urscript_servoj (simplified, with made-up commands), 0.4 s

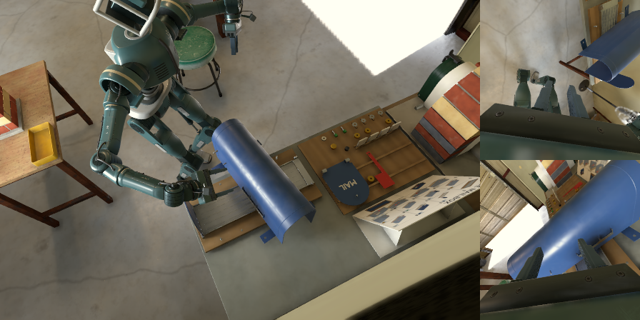R joints 65 73 -59 73 -46 63 -39, 559 -410 1048, 53 69 -50, 56 -72 -40, 68. L joints 61 55 -30 127 101 -100 79, 363 177 1091, 13 -44 -89, 16 -88 46, 30. Torso joints 392. Base. Camera 848 -782 2023, -24 42 -87, 93 36 -9
right: servoj([1.1337, 1.2755, -1.0270, 1.2758, -0.8052, 1.0956, -0.6779])
right: rq_move(98)
left: servoj([1.0600, 0.9575, -0.5308, 2.2186, 1.7627, -1.7499, 1.3707])
left: rq_move(185)
set_torso([0.392])
set_base([0.000, 0.000, 0.0000])

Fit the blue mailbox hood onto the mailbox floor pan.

right: servoj([1.1336, 1.2758, -1.0270, 1.2766, -0.8056, 1.0948, -0.6773])
left: servoj([1.0589, 0.9588, -0.5300, 2.2183, 1.7630, -1.7496, 1.3689])
set_base([-0.003, -0.038, 0.0919])
